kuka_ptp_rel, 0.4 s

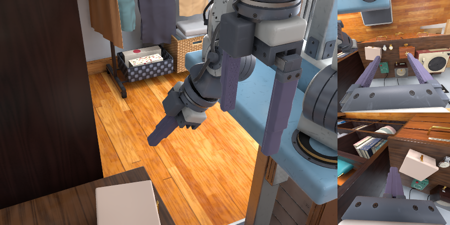R joints -57 19 127 -48 49 96, 565 8 173, 43 -35 -83, 11 93 -34, 0. L joints 18 -9 103 0 86 -18, 545 272 400, 0 0 -100, 0 100 0, 80. Torso joints 799. Camera 774 558 673, -32 -74 -59, -92 40 0

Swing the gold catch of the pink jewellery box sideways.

R: PTP_REL {A1 -5.74, A2 9.36, A3 -2.44, A4 -14.48, A5 -7.16, A6 29.60}
